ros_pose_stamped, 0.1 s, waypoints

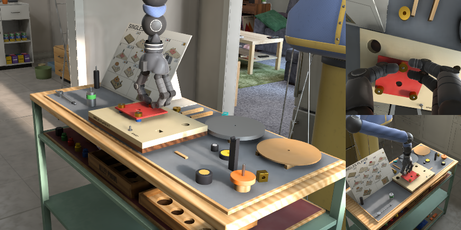R 738 -247 72, 0 -1 -100, -14 99 -1, 20, tips 0 -22 159, 15 20 161, -15 20 160. Base. Camera 1512 809 500, -60 -73 -33, -78 62 3
pose: {position: {x: 0.7383, y: -0.2465, z: 0.0721}, orientation: {x: -0.070, y: 0.998, z: -0.003, w: 0.001}}
gripper: {position: 0.0197}
thumb: {thumb_x: 0.0000, thumb_y: -0.0218, thumb_z: 0.1586}
index: {index_x: 0.0152, index_y: 0.0204, index_z: 0.1606}
middle: {middle_x: -0.0152, middle_y: 0.0203, middle_z: 0.1599}
base: {forward: 0.0000, left: 0.0000, turn_left: 0.000}

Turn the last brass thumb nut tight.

pose: {position: {x: 0.7388, y: -0.2458, z: 0.0727}, orientation: {x: -0.272, y: 0.962, z: -0.004, w: -0.001}}
gripper: {position: 0.0188}
thumb: {thumb_x: 0.0000, thumb_y: -0.0228, thumb_z: 0.1589}
index: {index_x: 0.0152, index_y: 0.0201, index_z: 0.1604}
middle: {middle_x: -0.0152, middle_y: 0.0208, middle_z: 0.1606}
